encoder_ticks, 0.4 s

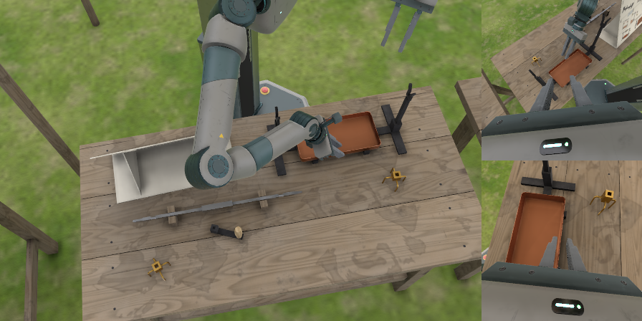R joints 61 69 -100 134 -145 46 -136, 454 -244 66, 38 36 -85, 64 -77 -4, 24. L joints 90 44 -84 129 -84 55 1, 470 19 327, 2 -63 -78, -99 -9 5, 42. Torso joints 785. Base. Camera 613 -997 1492, -27 35 -90, 86 51 -5
2746,2832,910,3576,397,2568,499,24,3067,2549,1090,3516,1087,2679,2058,42,785,0,0,2048

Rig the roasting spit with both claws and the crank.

2808,2824,937,3453,544,2427,447,52,3065,2549,1089,3515,1085,2678,2057,42,787,0,0,2048
